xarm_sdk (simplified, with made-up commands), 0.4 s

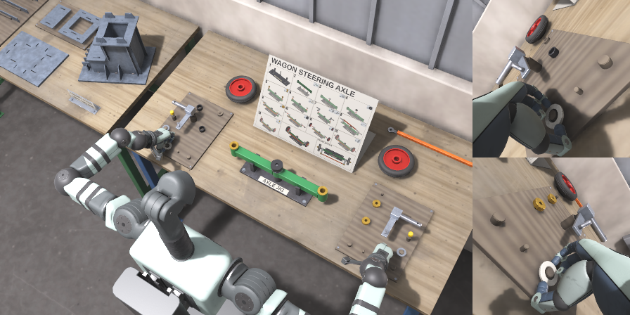R 428 -437 3, 2 0 -100, 100 -1 2, 19, tips 14 17 91, 14 61 92, 5 36 62, -8 34 55. L 430 434 4, 2 0 -100, -100 0 -2, 19, tips 14 -16 90, 14 -61 92, 5 -36 62, -8 -34 56. Base. Camera -228 -553 1743, 37 36 -86, 55 -83 -11
right.set_servo_cartesian([427.9, -437.5, 3.5, 178.9, 0.1, 89.5])
right.set_gripper_position(205)
right.move_thumb(13.9, 16.6, 90.9)
right.move_index(13.7, 60.9, 91.9)
right.move_middle(4.8, 36.5, 62.3)
right.move_ring(-8.5, 33.7, 55.3)
left.set_servo_cartesian([430.2, 434.1, 3.9, -178.7, -0.2, -89.8])
left.set_gripper_position(205)
left.move_thumb(13.9, -16.4, 90.3)
left.move_index(14.0, -60.5, 91.5)
left.move_middle(5.2, -36.5, 62.4)
left.move_ring(-8.4, -33.9, 55.6)
base.move(0.0, 0.0, 0.0)

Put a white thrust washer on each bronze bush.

right.set_servo_cartesian([427.2, -437.5, 3.4, 178.9, 0.1, 89.5])
right.set_gripper_position(35)
right.move_thumb(13.7, 19.6, 89.8)
right.move_index(14.7, 55.8, 89.7)
right.move_middle(4.9, 36.5, 59.3)
right.move_ring(-8.5, 33.7, 52.3)
left.set_servo_cartesian([429.9, 433.4, 3.3, -178.7, -0.2, -89.8])
left.set_gripper_position(153)
left.move_thumb(13.9, -19.3, 89.3)
left.move_index(14.7, -56.2, 89.5)
left.move_middle(5.2, -36.5, 59.4)
left.move_ring(-8.4, -33.9, 52.3)
